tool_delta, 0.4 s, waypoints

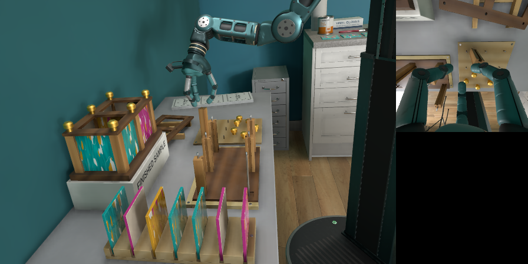R -32 357 1081, 1 100 -1, 66 0 75, 42, tips 0 -29 153, 25 15 153, -26 15 153. Base. Camera 525, -4 40 91, 99 11 0

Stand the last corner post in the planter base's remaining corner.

R527534522500502505500t500500500i500500500m500500500 B500500500
